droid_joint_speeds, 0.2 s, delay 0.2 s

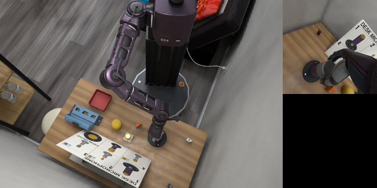R joints 89 18 -120 93 -119 63 -75, 511 -29 948, -22 7 -97, 93 -28 -23, 52, tips 12 7 105, 20 71 106, 6 72 106, -8 34 53, -18 33 49. Torso joints 783. Base. Camera 751 -80 2092, -36 -4 -93, -7 100 -2

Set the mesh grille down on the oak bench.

[0.21, -0.43, -0.32, -0.55, 1.16, 0.26, 1.53, 0.36, 0.000, 0.000, 0.000, 0.000, 0.000, 0.000, 0.000, 0.000, 0.000, 0.000, 0.000, 0.005, 0.000, 0.000, 0.000, -0.023, 0.000, 0.000, 0.00]
